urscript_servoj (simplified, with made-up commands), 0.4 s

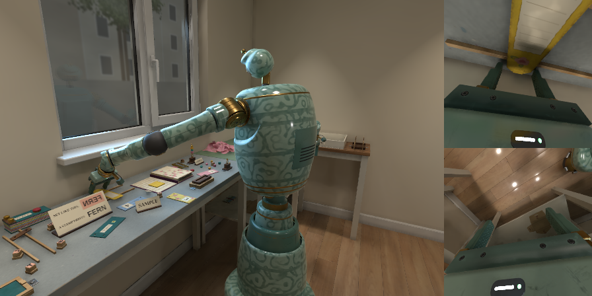R joints 53 26 99 88 88 126 22, 165 -676 792, 0 0 -100, 0 100 0, 110. L joints 49 68 -54 60 87 -41 19, 557 641 798, 56 17 -81, -30 95 -1, 62. Torso joints 286. Base. Camera -633 942 1268, 71 -66 -24, -68 -73 0
right: servoj([0.9174, 0.4530, 1.7269, 1.5389, 1.5366, 2.1975, 0.3866])
right: rq_move(0)
left: servoj([0.8491, 1.1799, -0.9413, 1.0443, 1.5131, -0.7134, 0.3345])
left: rq_move(111)
set_torso([0.286])
set_base([0.000, 0.000, 0.0000])

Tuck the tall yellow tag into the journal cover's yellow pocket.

left: servoj([0.8500, 1.1797, -0.9413, 1.0430, 1.5130, -0.7149, 0.3338])
left: rq_move(125)
set_base([0.000, 0.000, 0.0002])
